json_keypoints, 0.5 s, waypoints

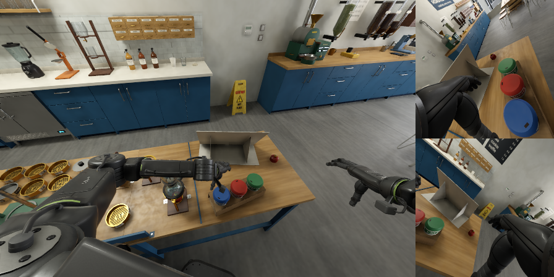R 467 -328 1173, 18 10 -98, 93 30 20, 81, tips 12 -24 96, 18 103 96, 3 103 97, -10 103 94, -24 99 77. L 459 56 1026, 1 1 -100, -91 41 0, 81, tips 13 24 95, 18 -102 96, 4 -103 97, -10 -104 94, -24 -99 76. Base. Head 16 44. Camera 132 21 1592, 69 20 -70, 28 -96 0
{"right": {"points": [445.2, -339.8, 1290.0, 419.8, -343.1, 1162.4, 513.5, -312.6, 1182.6], "thumb": [12.3, -24.0, 96.0], "index": [17.9, 102.5, 96.2], "middle": [3.0, 102.6, 97.0], "ring": [-10.4, 103.3, 94.1], "little": [-23.8, 98.7, 77.2]}, "left": {"points": [457.7, 54.7, 1145.8, 412.8, 76.4, 1025.6, 504.5, 34.9, 1026.0], "thumb": [13.0, 23.9, 95.4], "index": [18.1, -102.0, 95.9], "middle": [3.6, -102.6, 96.8], "ring": [-10.1, -103.6, 94.2], "little": [-24.1, -99.5, 76.2]}, "base": [0.0, 0.0, 0.000], "head": [0.280, 0.767]}

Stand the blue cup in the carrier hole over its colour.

{"right": {"points": [445.0, -339.8, 1290.1, 419.6, -343.1, 1162.5, 513.3, -312.7, 1182.7], "thumb": [12.4, -24.2, 95.9], "index": [18.1, 102.9, 95.4], "middle": [2.9, 102.6, 96.9], "ring": [-10.5, 103.4, 94.0], "little": [-24.3, 100.0, 75.8]}, "left": {"points": [476.0, 76.7, 1202.6, 438.6, 108.9, 1082.3, 516.0, 44.7, 1083.0], "thumb": [13.1, 24.0, 95.4], "middle": [3.7, -102.6, 96.8], "ring": [-10.0, -103.3, 94.4], "little": [-24.0, -99.3, 76.4]}}
